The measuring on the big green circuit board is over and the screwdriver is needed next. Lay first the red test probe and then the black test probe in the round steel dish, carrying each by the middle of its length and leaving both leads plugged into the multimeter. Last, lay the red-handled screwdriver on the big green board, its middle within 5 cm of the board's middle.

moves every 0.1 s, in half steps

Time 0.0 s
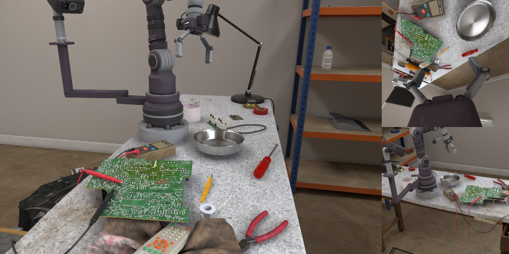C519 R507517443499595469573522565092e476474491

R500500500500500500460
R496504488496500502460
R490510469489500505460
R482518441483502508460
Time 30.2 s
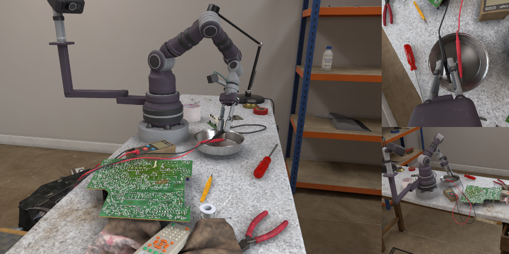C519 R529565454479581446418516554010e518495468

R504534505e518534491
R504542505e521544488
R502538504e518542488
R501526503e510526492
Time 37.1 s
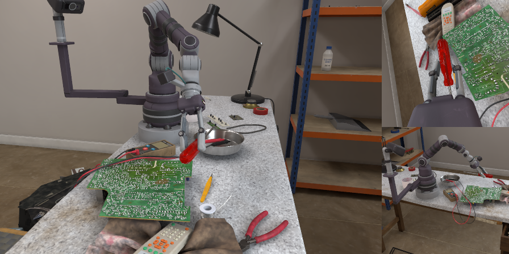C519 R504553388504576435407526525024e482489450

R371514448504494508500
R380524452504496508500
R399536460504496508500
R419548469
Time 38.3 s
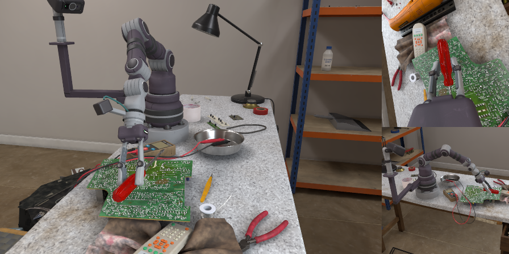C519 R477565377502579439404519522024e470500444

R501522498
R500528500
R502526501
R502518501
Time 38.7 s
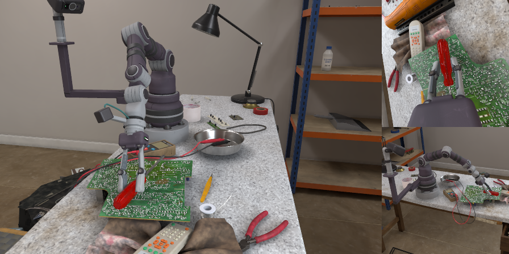C519 R477569377502579439404519522024e470502443

hold
hold
hold
hold
R500500500500500500519
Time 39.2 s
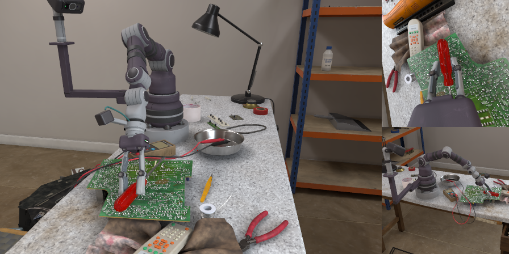C519 R477570377502579439404519522024e470503442

hold
hold
hold
hold
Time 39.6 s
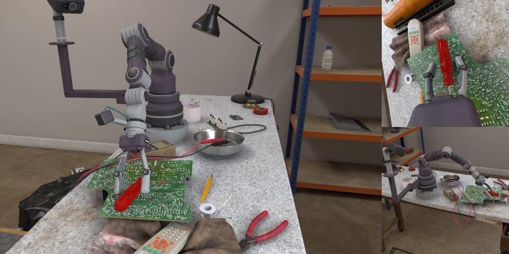C519 R477570377502579439404519522043e470503442

hold
R498488503
R499470509
R500444514
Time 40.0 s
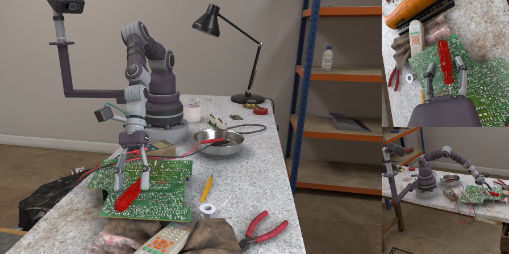C519 R477568378502579439404519522043e470502443

R500422522
R499410526500500500540
R498408528500500500540
R499418526500500500540
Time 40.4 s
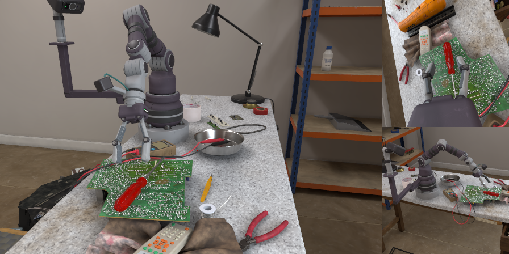C519 R477554382502579439404519522052e470492449

R500430524500500500540
R499448519500500500536
hold
R499486504
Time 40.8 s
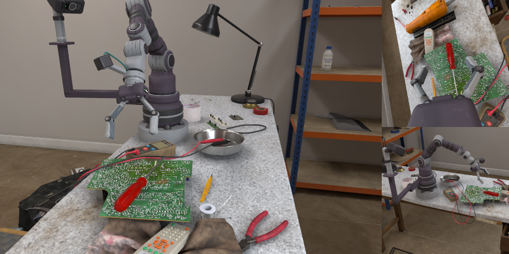C519 R477546384502579439404519522086e471486455

hold
hold
R500500500
hold
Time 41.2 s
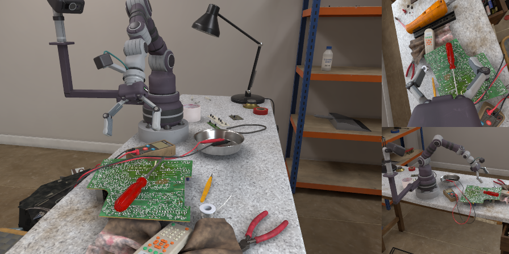C519 R477545384502579439404519522092e471485455

hold
hold
hold
hold
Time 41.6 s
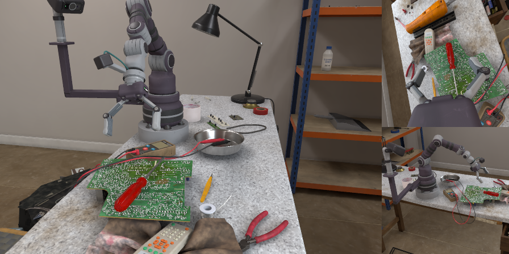C519 R477545384502579439404519522092e471485455

done
